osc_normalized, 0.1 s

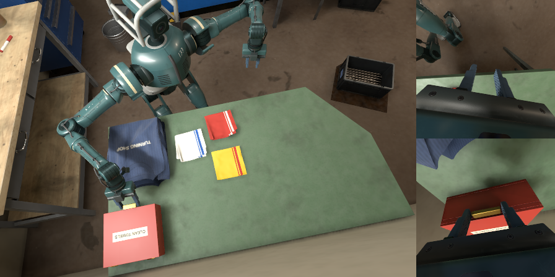R 476 -542 887, 44 -25 -86, 49 87 -1, 65. L 316 347 953, 0 1 -100, 72 70 1, 38. Base. Camera 819 -268 1843, -34 19 -92, 63 77 -8

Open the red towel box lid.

[0.000, 0.000, 0.000, 0.000, 0.000, 0.000, -0.07, 0.000, 0.000, 0.000, 0.000, 0.000, 0.000, 0.30, 0.000, 0.000, 0.000]
